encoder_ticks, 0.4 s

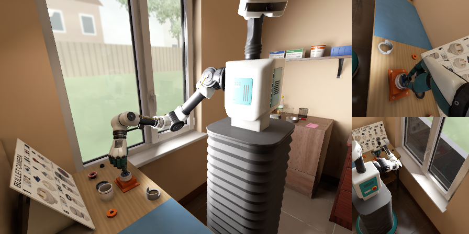R joints 17 38 96 66 -86 -45, 473 -351 82, 0 -1 -100, 60 80 -1, 2, tips 14 35 124, 16 60 126, 6 44 71, -10 40 62, -21 39 56. Torso joints 389. Base. Camera 742 326 520, -64 -72 -28, -74 68 -5
2246,2479,3138,2797,1072,1531,2,14,35,124,16,60,126,6,44,71,-10,40,62,-21,39,56,389,0,0,2048

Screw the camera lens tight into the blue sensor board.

2128,2417,3292,2442,1191,2051,0,17,50,120,19,45,121,6,44,67,-10,40,58,-21,40,54,389,0,0,2048
